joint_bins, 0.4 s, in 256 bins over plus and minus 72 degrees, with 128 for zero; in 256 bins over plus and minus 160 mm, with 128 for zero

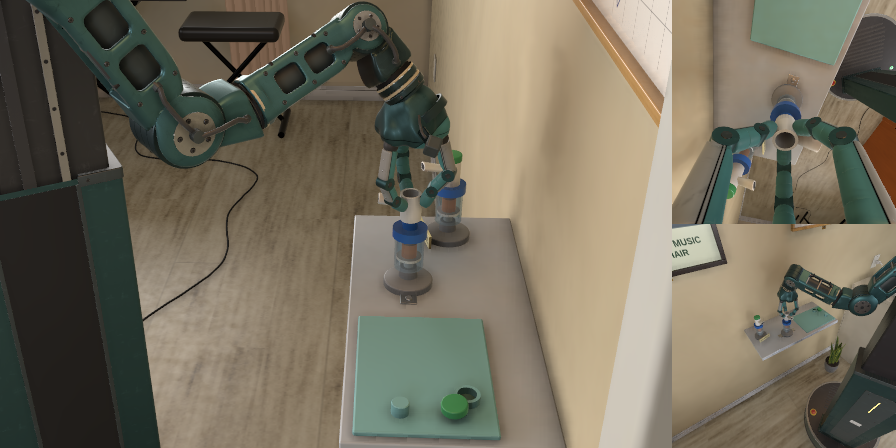R joints -97 22 88 -31 -82 -130, 73 477 138, -2 6 -100, -71 -70 -3, 23, tips 0 -18 152, 18 10 152, -18 10 152. Torso joints 823. Base. Camera 979 -113 702, -77 40 -49, 46 89 -1

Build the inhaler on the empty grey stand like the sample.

128 130 118 128 130 129 13 128 131 126 124 126 124 132 126 124 128 128 128 128
